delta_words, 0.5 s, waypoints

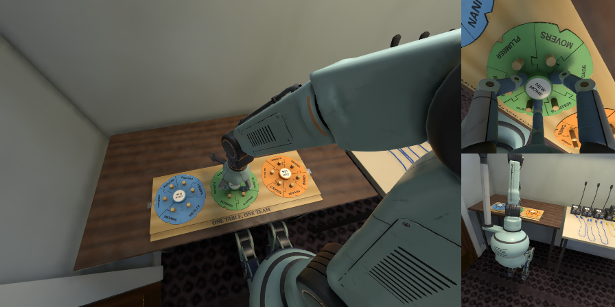R 13 547 230, -5 100 -2, 86 5 51, 41, tips 0 -27 145, 25 14 145, -26 14 144. Base. Head -12 56. Camera 1359, 0 83 56, 100 0 0

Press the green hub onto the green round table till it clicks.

R up 4 tipaway 0 close 15t500521491i474485486m526485487
